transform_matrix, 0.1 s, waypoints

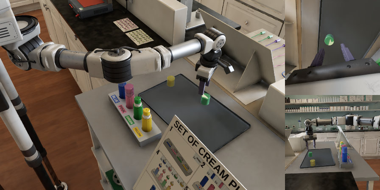R 824 -296 952, -2 1 -100, -86 -50 1, 54. Base. Camera 226 -892 1654, 34 66 -67, 87 -49 -3
matrix: 0.502 -0.865 -0.016 0.824 -0.865 -0.502 0.010 -0.296 -0.017 0.008 -1.000 0.952; gripper: 0.054
base: 0.000 0.000 0.000

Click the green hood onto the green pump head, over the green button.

matrix: 0.503 -0.864 -0.004 0.838 -0.864 -0.503 0.003 -0.302 -0.005 0.002 -1.000 0.928
base: 0.000 0.001 0.000
